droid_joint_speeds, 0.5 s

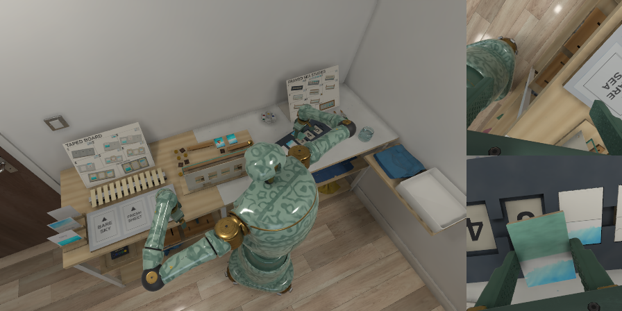R joints 87 110 -99 101 114 -83 18, 255 -613 81, 0 1 -100, 5 100 0, 57. L joints 83 78 -64 133 140 -126 11, 347 325 215, 1 0 -100, 100 2 1, 110. Torso joints 318. Base. Camera -178 471 1382, 40 -42 -82, -74 -68 -1

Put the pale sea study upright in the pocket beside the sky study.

[-0.04, 0.00, -0.13, -0.10, -0.05, 0.21, -0.01, 0.57, 0.00, 0.00, 0.00, 0.00, 0.00, 0.00, 0.00, 0.00, 0.000, 0.000, 0.000, 0.000]
